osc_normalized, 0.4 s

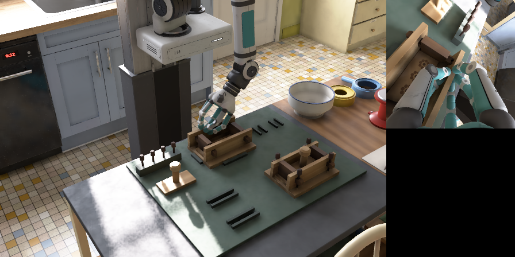R 390 -88 79, -1 -69 -73, -94 26 -23, 14, tips 0 -13 146, 19 -6 145, 7 10 146, -11 16 145, -17 -7 146. Base. Camera 1406 -825 956, -68 46 -57, 57 82 -2

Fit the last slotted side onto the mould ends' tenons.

[0.117, 0.001, 0.001, 0.000, 0.000, 0.000, 1.00, 0.000, 0.000, 0.000, 0.000, 0.000, 0.000, 0.000, 0.000, 0.000, 0.000, 0.000, 0.000, 0.000, 0.000, 0.000, 0.000, 0.000, 0.000]
